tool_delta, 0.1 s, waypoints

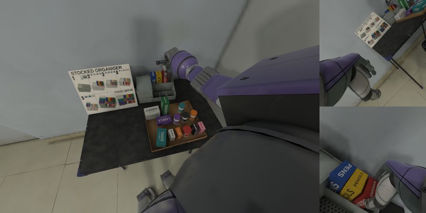R 36 515 669, -1 100 1, -16 -1 99, 34, tips 14 13 124, 15 79 125, 6 45 63, -10 43 56. L -467 536 -199, -18 96 20, 2 21 -98, 40, tips 15 -19 124, 24 -74 125, 6 -75 125, -10 -40 66. Base. Head -35 55. Camera 1417, 0 82 57, 100 0 0

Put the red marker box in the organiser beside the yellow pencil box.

R500500503501499500507t500496500i500504500m500500500r500499500 L500500500500500500499t500500500i499499500m500499500r500500500 B500500500 E503499
